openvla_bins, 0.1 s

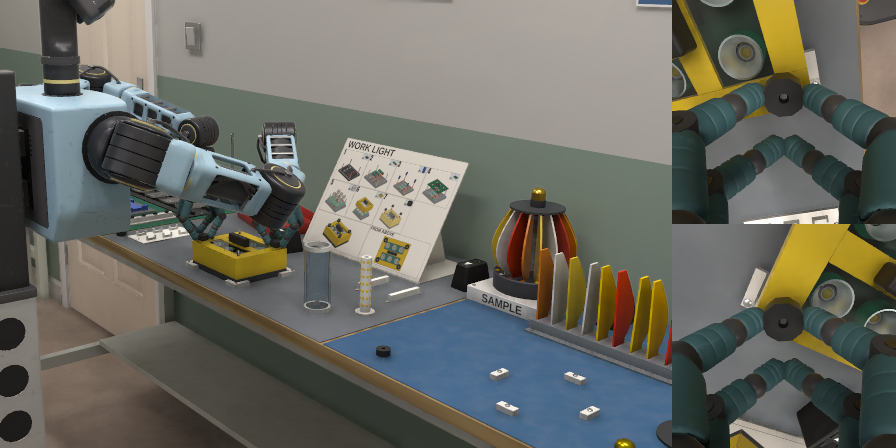R -122 31 1904, -1 96 26, -93 -11 36, 19, tips 18 -18 131, 19 17 131, -19 6 127, -19 -6 127. L -300 16 1943, -2 97 26, -90 9 -42, 19, tips 18 17 131, 19 -18 131, -19 -6 127, -19 6 127. Base. Camera 604, 2 -97 -26

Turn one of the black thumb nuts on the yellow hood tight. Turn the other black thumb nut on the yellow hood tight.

130 129 126 128 165 138 9 128 128 128 128 128 128 128 128 128 128 128 128 131 128 128 127 166 138 10 128 128 128 128 128 128 128 128 128 128 128 128 128 128 128
